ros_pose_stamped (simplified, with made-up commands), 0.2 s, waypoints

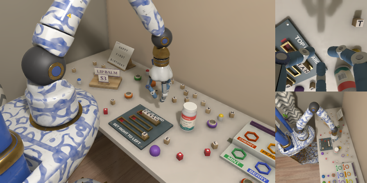R 403 -227 811, 0 -4 -100, 14 -99 4, 27, tips 0 -21 147, 19 11 146, -19 11 146. Base. Camera -340 -463 1361, 75 34 -56, 42 -91 0
pose: {position: {x: 0.4028, y: -0.2267, z: 0.8111}, orientation: {x: 0.997, y: 0.069, z: 0.000, w: 0.020}}
gripper: {position: 0.0270}
thumb: {thumb_x: 0.0000, thumb_y: -0.0214, thumb_z: 0.1465}
index: {index_x: 0.0186, index_y: 0.0111, index_z: 0.1463}
middle: {middle_x: -0.0187, middle_y: 0.0106, middle_z: 0.1464}
base: {forward: 0.0000, left: 0.0000, turn_left: 0.000}

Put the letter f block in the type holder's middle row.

pose: {position: {x: 0.4406, y: -0.2543, z: 0.8121}, orientation: {x: 0.968, y: 0.250, z: 0.002, w: 0.015}}
gripper: {position: 0.0276}
thumb: {thumb_x: 0.0000, thumb_y: -0.0209, thumb_z: 0.1465}
index: {index_x: 0.0187, index_y: 0.0103, index_z: 0.1462}
middle: {middle_x: -0.0194, middle_y: 0.0111, middle_z: 0.1462}
base: {forward: 0.0002, left: 0.0001, turn_left: 0.000}
